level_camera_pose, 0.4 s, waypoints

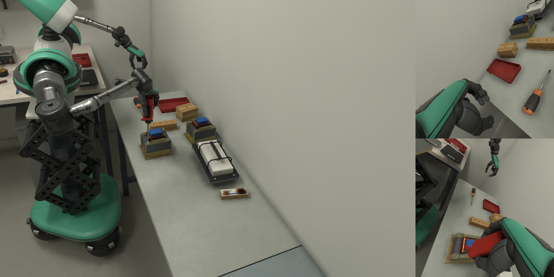R -208 739 1185, 5 100 -3, -1 3 100, 36, tips 15 20 124, 21 71 125, 4 71 126, -12 71 122, -27 68 109. L -347 813 1760, 0 100 0, -100 0 3, 30, tips 15 -24 124, 24 -69 125, 6 -69 125, -10 -41 66, -21 -39 60. Base. Camera 1005, 5 59 80, 100 -8 0
R448685546505600497499503600036t500500500i500500500m500500500r500500500l500500500 L413703690500600500400500503030t500500500i500500500m500500500r500500500l500500500 B500500500

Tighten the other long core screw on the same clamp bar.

R448688546505600497499503600020t499536487i500481495m500489496r501490498l499501500 Li500501500
